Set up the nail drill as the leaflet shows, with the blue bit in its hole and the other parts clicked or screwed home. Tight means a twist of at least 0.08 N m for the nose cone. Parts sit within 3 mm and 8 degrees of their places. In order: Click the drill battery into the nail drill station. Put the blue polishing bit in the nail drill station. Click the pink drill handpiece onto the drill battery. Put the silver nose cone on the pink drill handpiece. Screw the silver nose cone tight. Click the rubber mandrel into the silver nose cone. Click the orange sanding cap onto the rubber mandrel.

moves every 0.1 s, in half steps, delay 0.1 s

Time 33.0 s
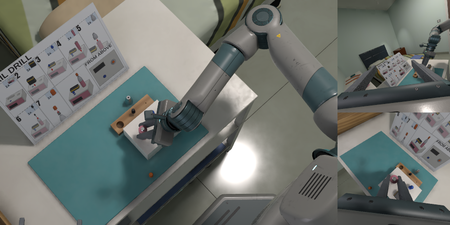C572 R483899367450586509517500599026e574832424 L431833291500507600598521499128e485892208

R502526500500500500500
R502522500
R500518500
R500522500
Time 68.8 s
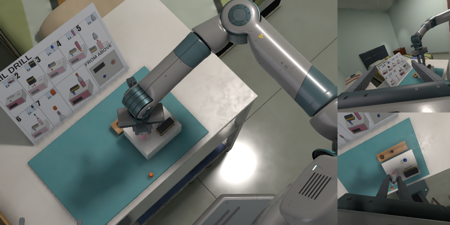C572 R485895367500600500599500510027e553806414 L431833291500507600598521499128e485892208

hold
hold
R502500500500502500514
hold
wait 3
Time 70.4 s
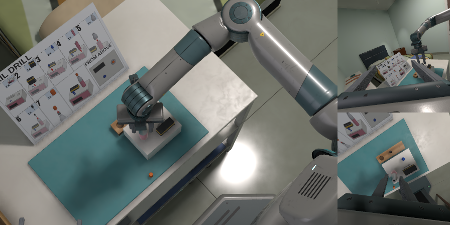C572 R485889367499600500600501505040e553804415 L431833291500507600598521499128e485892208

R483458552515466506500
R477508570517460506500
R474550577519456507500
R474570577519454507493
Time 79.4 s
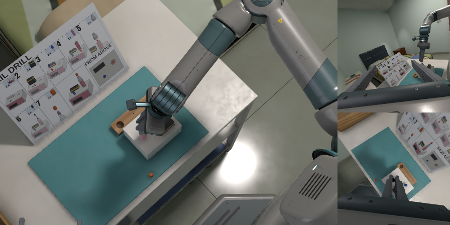C572 R483881367468595501505500600010e565793422 L431833291500507600598521499128e485892208

hold
R502496500500500500514
hold
hold
R504498499
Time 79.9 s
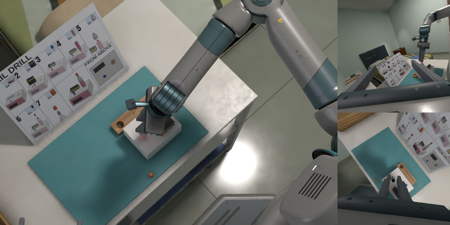C572 R483881367468595501505500600024e565792422 L431833291500507600598521499128e485892208

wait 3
R504472499
R505450491500498502513e504466497
R511446459499496506500e495460489
R520466424501494508500e476476481
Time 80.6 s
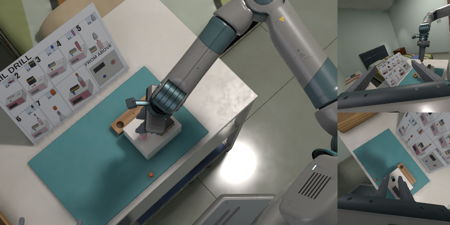C572 R483876366467594501504500600037e565790422 L431833291500507600598521499128e485892208

R525506402501494508500e459510476
R523540400501492510500e449538473
R522572408499492510500e449564475
R520592422499492510500e453584476
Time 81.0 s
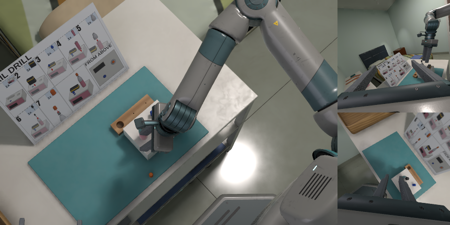C572 R487878351462593500500500600037e560789418 L431833291500507600598521499128e485892208

R516606436499492510500e462602481
R513614447498492512500e472610484 Le496502501
R509618461498492512500e485614488
R508616471498492512500e495612489
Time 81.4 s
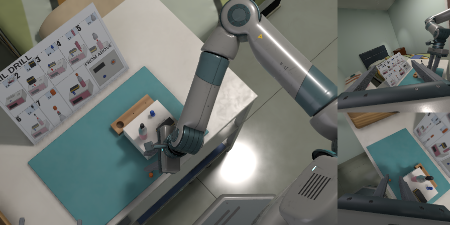C572 R489895341457590498496500600037e553804414 L431833291500507600598521499128e484893208

R506606483501492510500
R503590490501494508500
R503568494
R502550498499498504500
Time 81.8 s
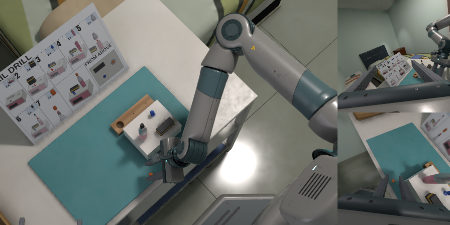C572 R489913338453588496492500600037e553822413 L431833291500507600598521499128e485892208

R502530500
hold
hold
hold
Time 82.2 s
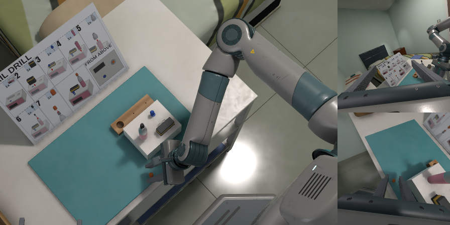C572 R489918338452587496491500600037e554828413 L431833291500507600598521499128e485892208

hold
R502516502e498504498
R501532504
R501540504
R504536502
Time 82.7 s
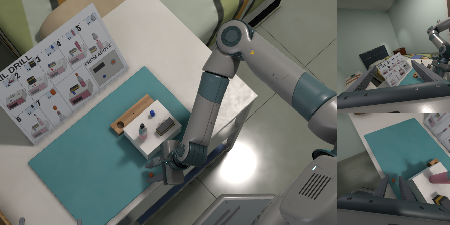C572 R489921338452588496491500600037e554829412 L431833291500507600598521499128e485892208

R504524502
R502512500500500500500
hold
hold
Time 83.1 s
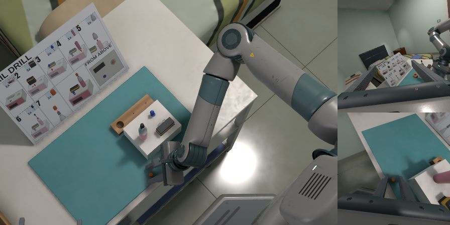C572 R489925338452588496491500600037e555833412 L431833291500507600598521499128e485892208

hold
R504498501500500500463
hold
hold
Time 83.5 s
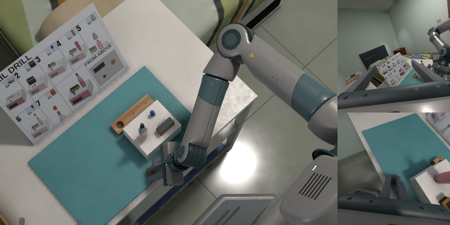C572 R489926338452588496491500600012e555833412 L431833291500507600598521499128e485892208

R502498500
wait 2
R502480500
R502458502500502500500e494470503
R501428504500506500500e493444511
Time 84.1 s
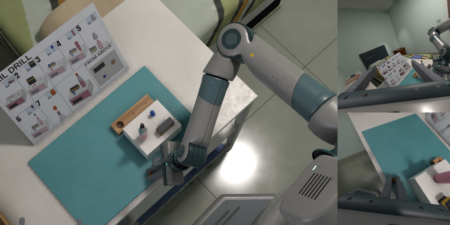C572 R489924338452588496491500600013e555833412 L431833291500507600598521499128e485892208

R501404508500508500500e491426511
R500384516500510500500e496410516
R499372524500512500500e502402516
R496368534500512500500e512398520
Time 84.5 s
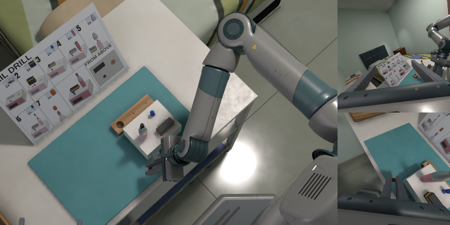C572 R489908340452588498496500600013e554822414 L431833291500507600598521499128e485892208

R495368542500512500500e520392521 Le500498502
R493372554500512500500e533394524
R490376565500512500500e541396525 Le496502499
R488386577500512500500e553406527
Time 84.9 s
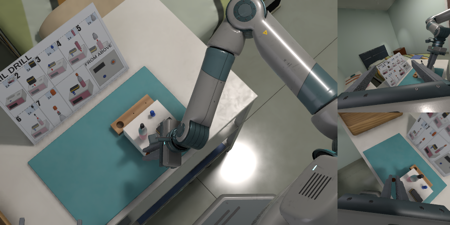C572 R488887348452588501503500600013e557805418 L431833291500507600598521499128e485892208

R487398587500512500500e557416526
R486430589500510500500
R487462583500510500500
R491498557
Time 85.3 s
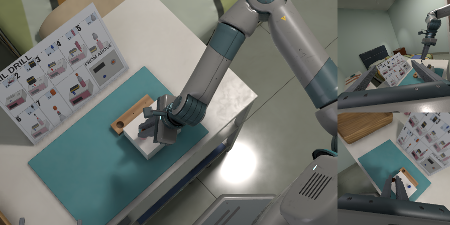C572 R485872361452588504510500600013e566790422 L431833291500507600598521499128e485892208

R496518532
R500520512
hold
hold
